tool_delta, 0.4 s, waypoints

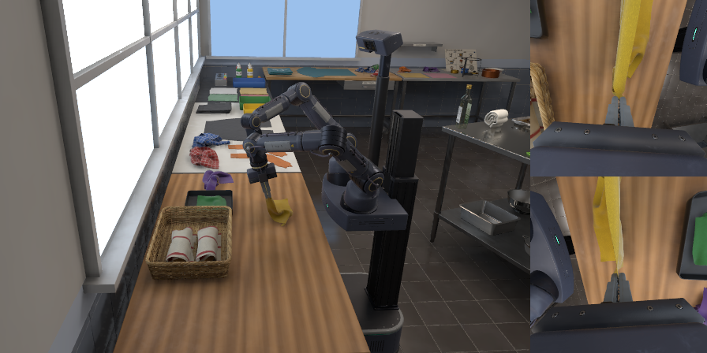R 8 731 1829, 26 96 2, -96 26 -7, 2. L 27 751 1590, 26 96 2, 96 -26 8, 2. Base. Camera 905, 1 39 92, 100 -2 0

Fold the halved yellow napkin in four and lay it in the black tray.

R500534511504500500498 L500466511496500500501
